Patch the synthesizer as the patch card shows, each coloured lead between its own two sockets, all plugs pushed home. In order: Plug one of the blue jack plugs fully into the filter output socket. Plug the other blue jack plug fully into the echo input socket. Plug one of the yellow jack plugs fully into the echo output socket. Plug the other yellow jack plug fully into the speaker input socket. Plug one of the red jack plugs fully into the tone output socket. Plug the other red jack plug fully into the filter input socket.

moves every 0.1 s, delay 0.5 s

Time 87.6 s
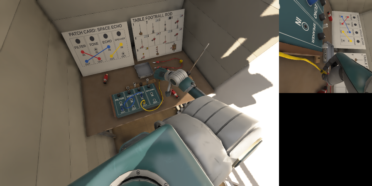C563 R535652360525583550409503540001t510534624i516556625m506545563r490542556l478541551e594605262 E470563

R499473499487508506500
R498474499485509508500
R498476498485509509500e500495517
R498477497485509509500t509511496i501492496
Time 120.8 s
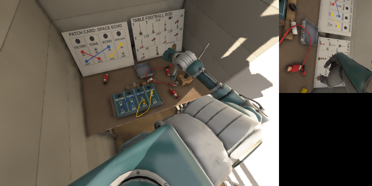C563 R550630380542570557418503557015t515526625i515569626m506544575r490540566l479540559e599596273 E470563

R503510503
R501503500
hold
hold
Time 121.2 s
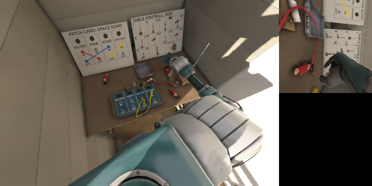C563 R555646388548572551425503566015t515526625i515569626m506544575r490540566l479540559e591606276 E470563

hold
R502506502
R505512506
R507516508500500501500
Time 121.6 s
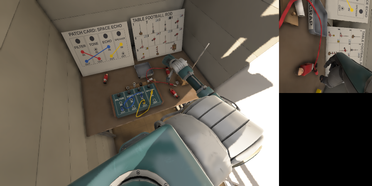C563 R557650389548572551425503566015t515526625i515569626m506544575r490540566l479540559e589607277 E470563

R507516508
R506515506
R504512504500499500500t500503500i500497500
R501510501t500505500i500495500
R500507499t500505500i500495500
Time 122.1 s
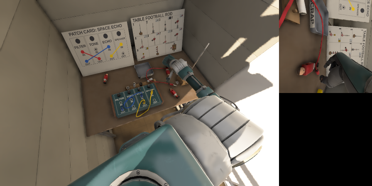C563 R558652390548572551425503566015t515526625i515569626m506544575r490540566l479540559e589608277 E470563

Rt500505500i500495500
Rt500505500i501495500
Rt500505500i501494500
Rt500505500i501493500
